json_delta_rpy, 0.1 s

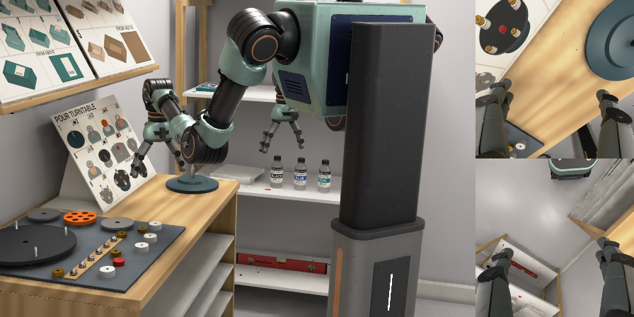R 594 -181 110, 0 0 -100, 0 100 0, 126, tips 0 -75 146, 12 74 147, -12 74 147. L 536 284 92, 0 0 -100, 0 -100 0, 126, tips 0 75 145, 12 -74 147, -12 -74 147. Base. Camera -1165 941 595, 85 -46 -25, -47 -88 3

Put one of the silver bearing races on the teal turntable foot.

{"left": {"position": {"x": -2.6, "y": 2.5, "z": -0.8}, "rotation": {"roll": 0.0, "pitch": 0.0, "yaw": -1.0}, "thumb": {"thumb_x": 0.0, "thumb_y": -5.0, "thumb_z": 0.0}, "index": {"index_x": 0.0, "index_y": 5.0, "index_z": 0.0}, "middle": {"middle_x": 0.0, "middle_y": 5.0, "middle_z": 0.0}}}
